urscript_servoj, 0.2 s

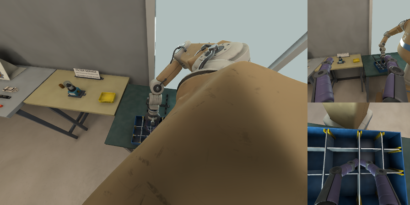R joints 51 57 -106 107 -36 -7 98, 186 -240 46, -15 44 -89, 89 45 8, 0, tips 0 -6 146, 0 7 146. L joints 4 64 34 97 -81 53 133, 343 357 503, 33 -94 -7, -94 -33 -3, 126, tips 0 75 146, 0 -74 147. Torso joints 712. Base. Head -58 56. Camera 51 -59 710, 30 -48 -83, -85 -53 0
servoj([0.8850, 0.9979, -1.8424, 1.8695, -0.6267, -0.1159, 1.7076]) # right
rq_move(255) # right
set_thumb([0.000, -0.006, 0.146]) # right
set_index([0.000, 0.007, 0.146]) # right
servoj([0.0679, 1.1191, 0.5862, 1.6925, -1.4065, 0.9277, 2.3284]) # left
rq_move(0) # left
set_thumb([0.000, 0.075, 0.146]) # left
set_index([0.000, -0.074, 0.147]) # left
set_torso([0.712])
set_base([0.000, 0.000, 0.0000])
set_head([-1.0107, 0.9749])

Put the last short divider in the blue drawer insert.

servoj([0.8874, 0.9993, -1.8411, 1.8744, -0.6306, -0.1184, 1.7114]) # right
set_thumb([0.000, -0.009, 0.146]) # right
set_index([0.000, 0.010, 0.146]) # right
servoj([0.0678, 1.1192, 0.5871, 1.6928, -1.4069, 0.9277, 2.3287]) # left
set_head([-1.0081, 0.9736])
